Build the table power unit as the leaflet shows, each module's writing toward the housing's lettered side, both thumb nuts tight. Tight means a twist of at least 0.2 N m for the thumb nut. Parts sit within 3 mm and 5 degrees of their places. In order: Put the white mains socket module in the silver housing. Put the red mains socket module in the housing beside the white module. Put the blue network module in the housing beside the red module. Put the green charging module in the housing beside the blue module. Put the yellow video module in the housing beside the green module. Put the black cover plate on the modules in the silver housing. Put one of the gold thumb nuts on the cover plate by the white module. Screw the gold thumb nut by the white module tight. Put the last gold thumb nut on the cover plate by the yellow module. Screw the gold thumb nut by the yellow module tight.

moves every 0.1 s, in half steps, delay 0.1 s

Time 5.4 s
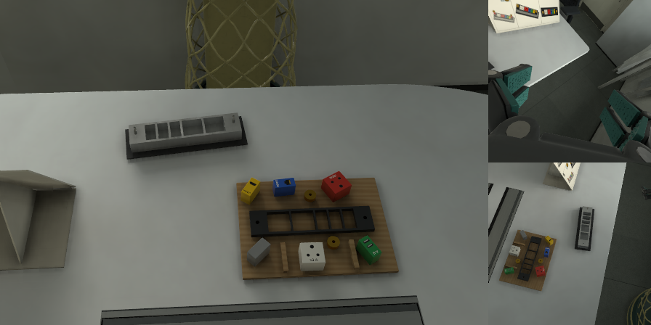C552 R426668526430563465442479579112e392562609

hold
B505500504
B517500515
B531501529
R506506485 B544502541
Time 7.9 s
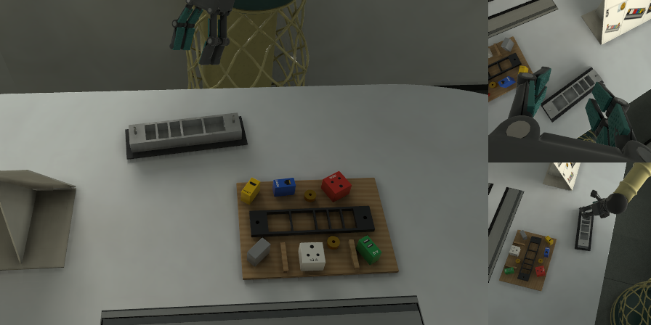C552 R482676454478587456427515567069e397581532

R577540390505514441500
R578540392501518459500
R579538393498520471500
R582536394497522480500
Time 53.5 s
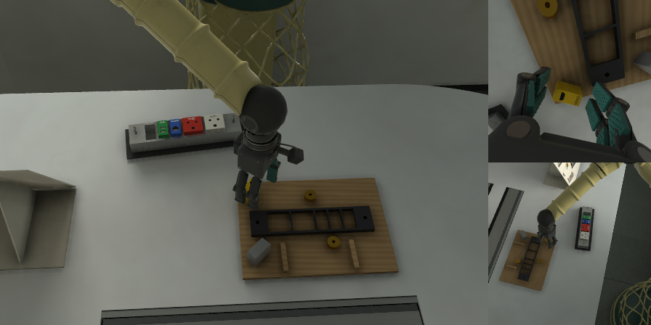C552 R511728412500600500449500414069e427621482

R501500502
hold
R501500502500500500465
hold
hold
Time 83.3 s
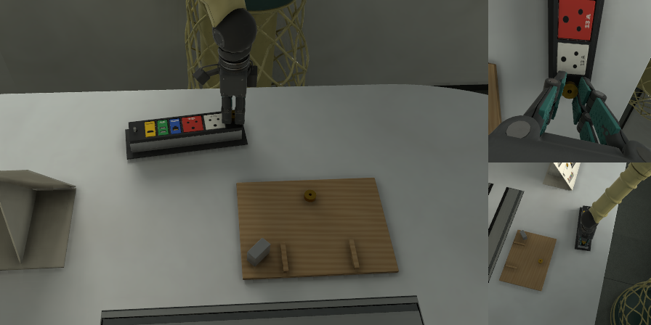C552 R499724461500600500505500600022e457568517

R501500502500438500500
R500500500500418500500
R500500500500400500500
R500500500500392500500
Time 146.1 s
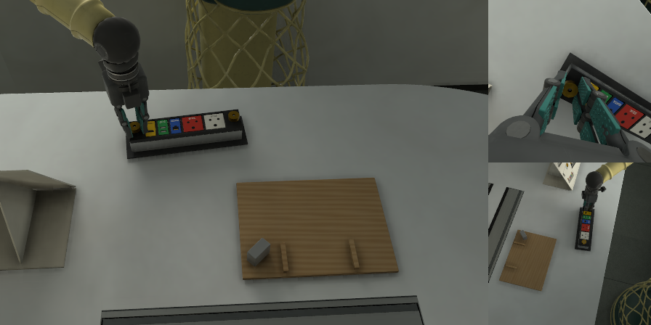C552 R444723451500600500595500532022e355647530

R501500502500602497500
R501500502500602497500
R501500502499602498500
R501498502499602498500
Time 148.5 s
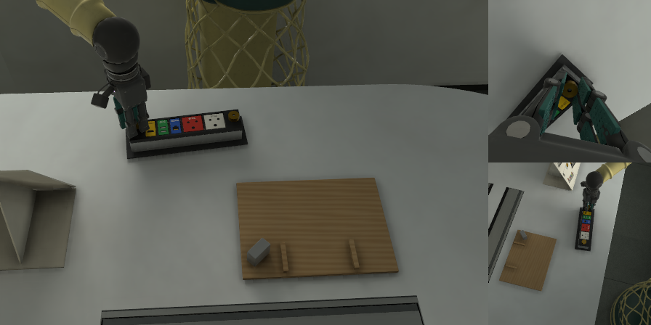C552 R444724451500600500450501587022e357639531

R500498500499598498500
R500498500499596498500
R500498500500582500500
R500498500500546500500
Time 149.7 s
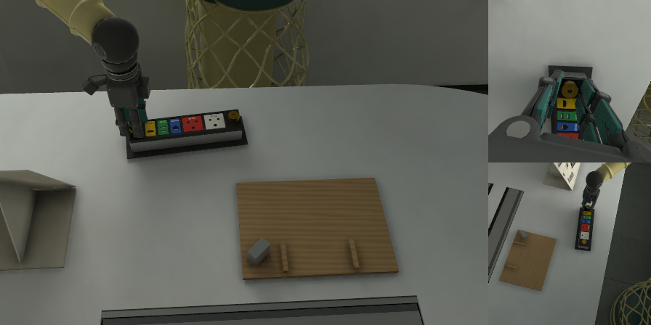C552 R444724451500600500491500600032e358638531

R503498500500396500500
R501500502501394502500
R501500502500394503500
R501500502498394501500
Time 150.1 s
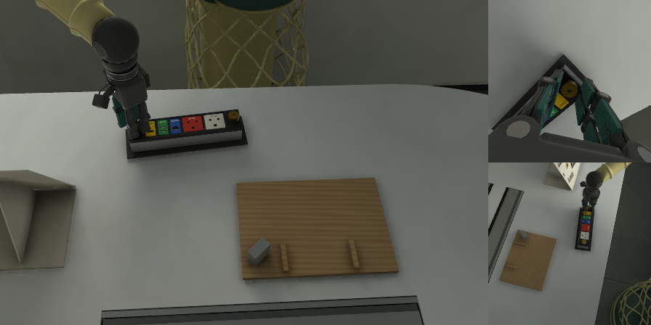C552 R444723451500600500430500572032e357640531

R501498502500396500500
R501498502501394502500e497512500
R503500500501394502500
R503500500501396502500
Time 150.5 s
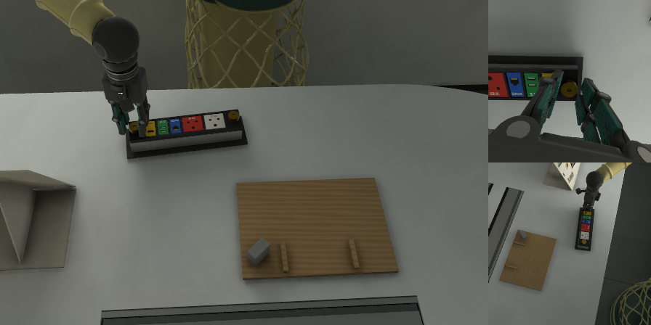C552 R444723451500600499400500501032e357642531

R501498502498396501500
R501498502498394501500
R501498502500394500500
R502500499501396502500
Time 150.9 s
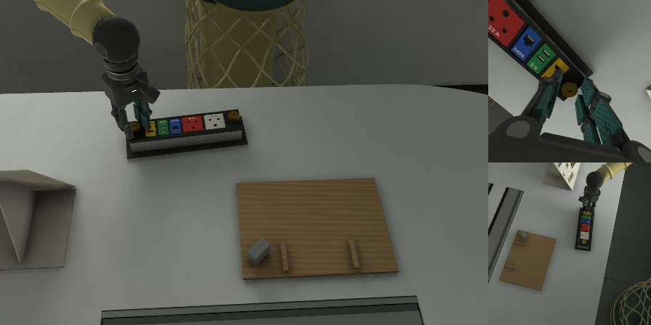C552 R444723452500600499429499430032e356643531

R502500499501396502500
R503498500500398503500
R501498502498404501500
R501500502500430500500
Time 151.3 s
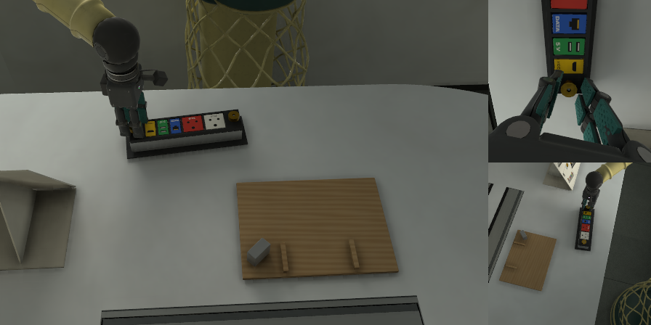C552 R444723451500600499497499400032e356644531

R501500502500468500500
hold
hold
R501498502500516500480
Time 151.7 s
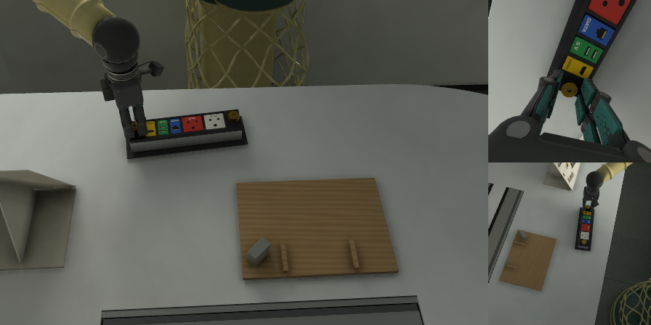C552 R444723451500600499529499404032e356644531

R501498502500534500500
R501500502500560500500
R503500500500582500500
R503500500502592499500e499502498
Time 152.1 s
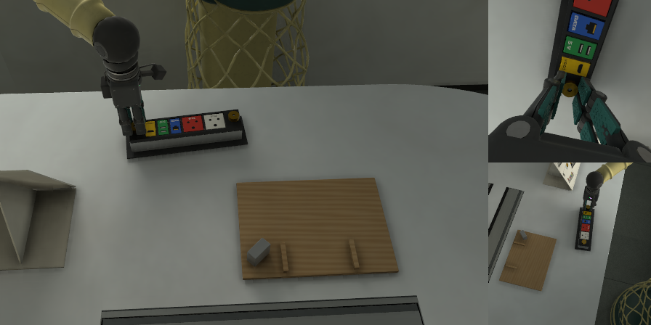C552 R444723451500600499505499400023e356644531

R503500500500592497500
R501500502499590498500
R500500500499588498500
R500500500500582500500
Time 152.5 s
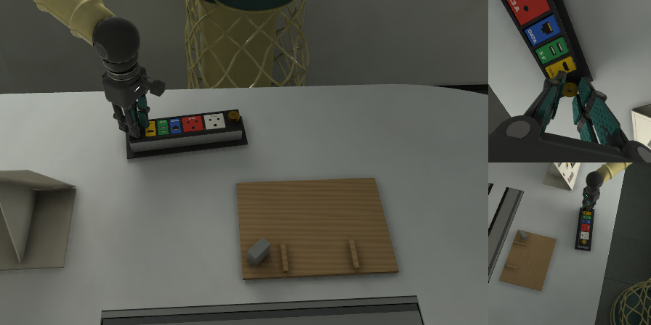C552 R444723451500600499435500424022e356643531

R502498499500572500500
R502498499500542500500
hold
R500498500499502498500
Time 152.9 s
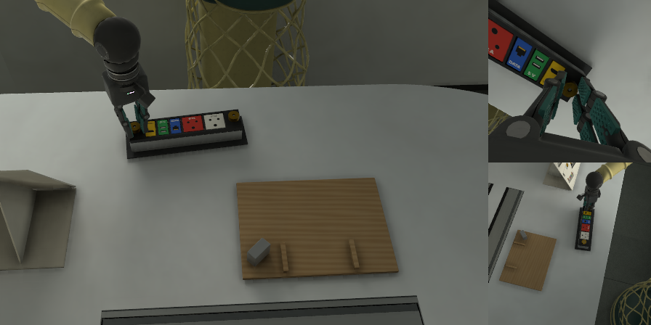C552 R444723451500600500410500457022e357642530

hold
hold
R502498499500516500500
R502498499500534500500
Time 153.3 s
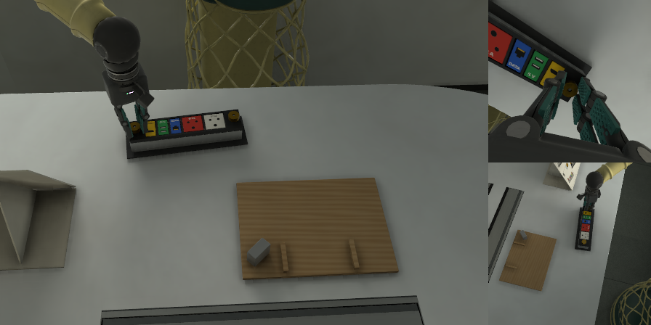C552 R444723451500600499409500458022e356643531

R502498499500542500500
R500498500499542498500
R500498500499542498500
R500498500500542500500
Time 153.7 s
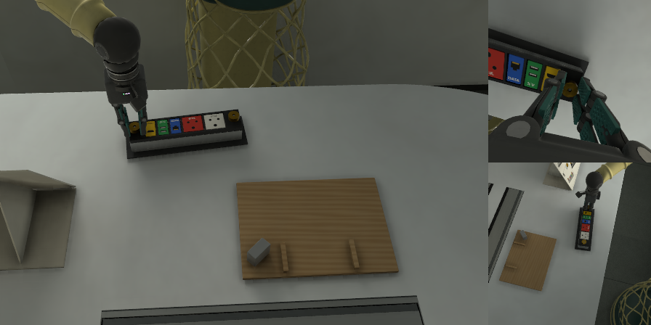C552 R444723451500600500401500485022e356642531

R500498500500542500500
R500498500499542498500
R500498500499540498500
R500498500499542498500
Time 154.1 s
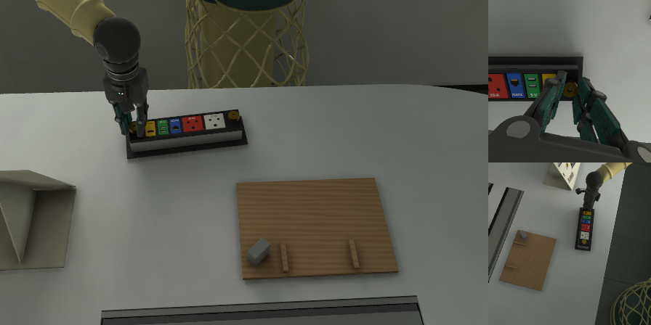C552 R444723451500600500401500516022e357641531

R500498500500542500500
R500498500500542500500
R500498500499542498500
R500498500499542498500
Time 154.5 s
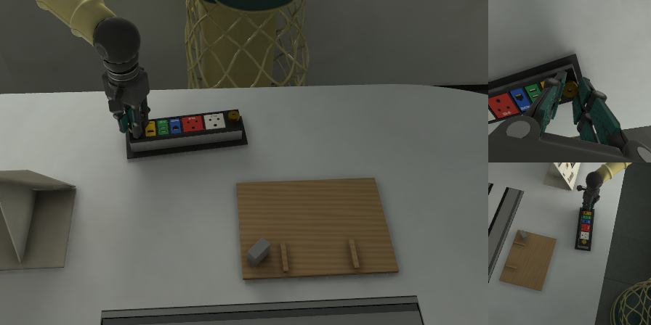C552 R444723451500600500411500546022e357640530

R500498500500542500500
R500498500500542500500
R500498500500542500500
R500498500500542500500
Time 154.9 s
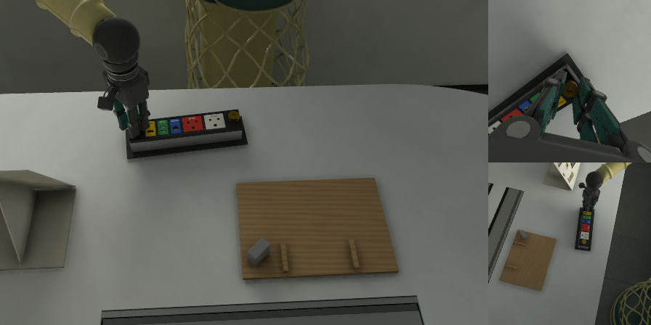C552 R444724451500600500432500574022e357639531

R500498500500542500500
R500498500500542500500e498504501
R500498500498544501500
R501498502498544501500
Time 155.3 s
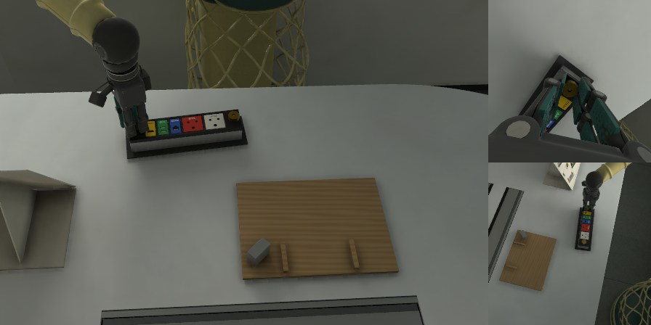C552 R444723451500600500454500589022e357639531

R501498502500542500500
R500498500500542500500
R500498500500534500500
R500498500500522500500
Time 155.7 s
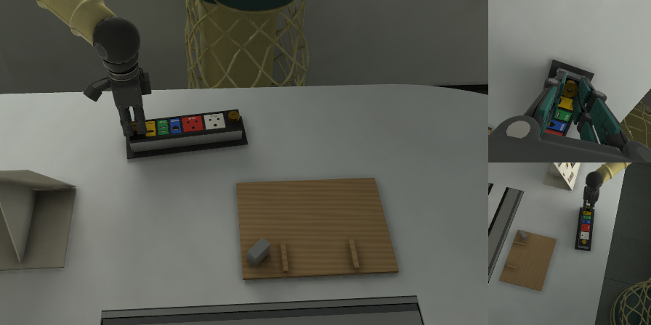C552 R444723451500600500483500599022e358639531

R501498502500492500500
hold
hold
hold
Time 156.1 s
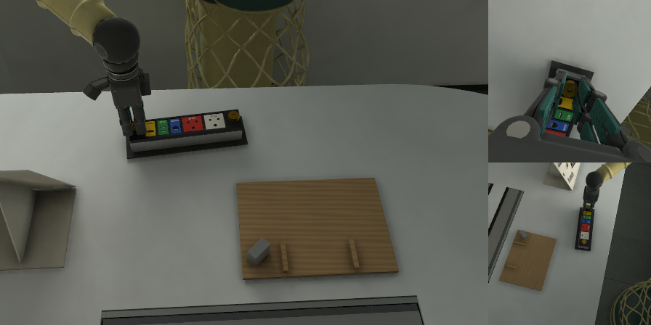C552 R444723451500600500485500599022e358638531

hold
R501498502500524500500
R501498502500546500500
R501500502500536500500
R501500502500516500500
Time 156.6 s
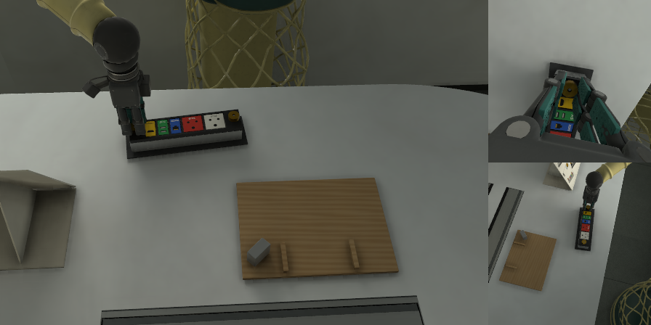C552 R444723451500600500500500600022e358638531

hold
hold
R501498502500504500515
R501498502500504500514
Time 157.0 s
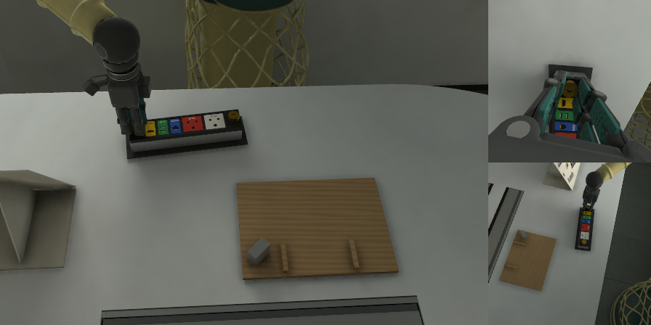C552 R444723451500600500505500600022e358638531

hold
hold
hold
R503492500
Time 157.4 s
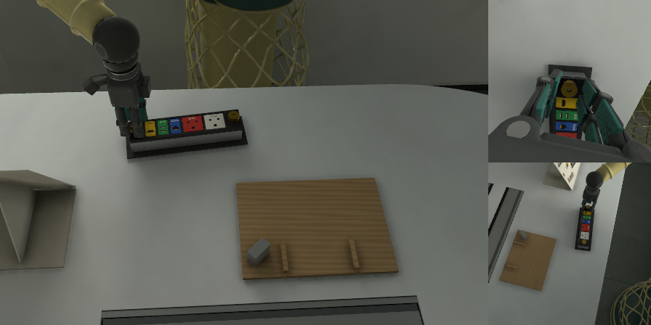C552 R444723452500600500506500600036e358638531

R501484502
R501476502
R501474502
hold
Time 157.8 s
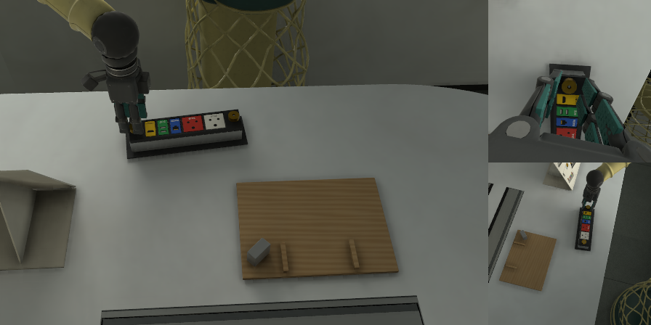C552 R444719452500600500507500600036e357637532

R502494499
hold
hold
R501482502494500502524
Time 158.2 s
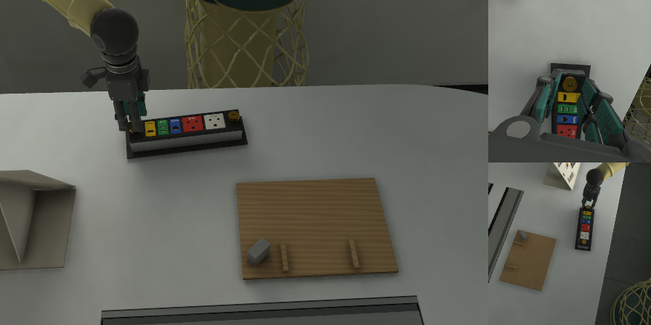C552 R444718451500600500507500600036e358637532

R502458503484500502500
R503428508471500505500e468536537
R503404510461500508500e461570538
R505396519462500507500e466578531
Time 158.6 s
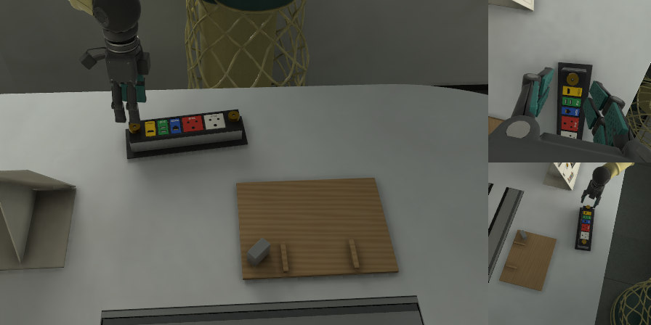C552 R444704452497598480506520598060e352644538

R505404529469500506500e475556527
R508420537478500504500e483536521
R511440544487500503500e488526514
R509462544494500502500
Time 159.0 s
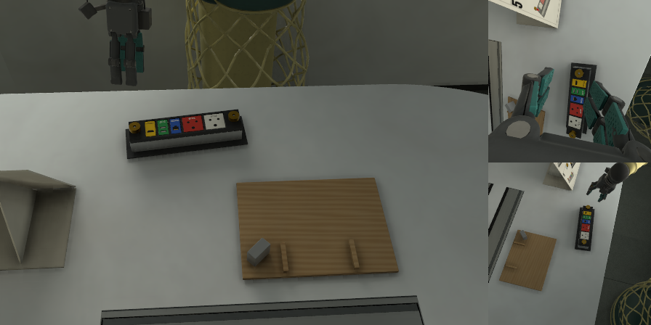C552 R445688459495593464506536593060e348653542

R507480538
R505492526498500501500
R505498516
hold
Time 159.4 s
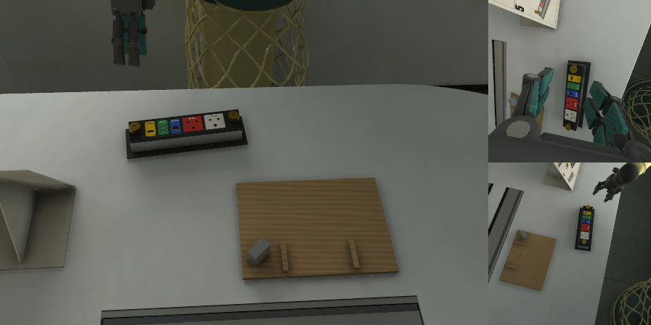C552 R446685466494592461505539592060e347656544

hold
R501500502
hold
hold
hold
